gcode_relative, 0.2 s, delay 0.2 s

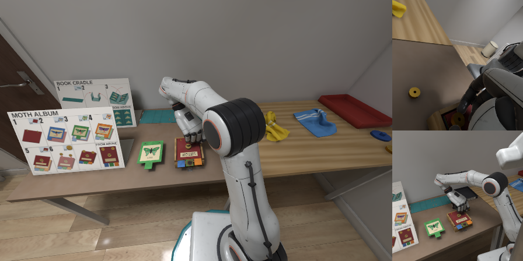R 494 197 58, 1 0 -100, -68 -73 -1, 11, tips 24 43 155, 25 90 155, 9 61 97, -14 57 87, -30 56 79. Base. Camera 23 162 594, 71 4 -70, 6 -100 0

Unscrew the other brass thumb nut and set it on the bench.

G91 G1 X1.5 Y1.5 Z0.0 A0.4 B0.1 C-19.2 S10.3
M100 (index) 0.0 -3.1 1.0
M100 (middle) -1.0 1.0 8.0
M100 (ring) 0.2 -0.3 7.9
M100 (little) -0.5 -1.0 5.8
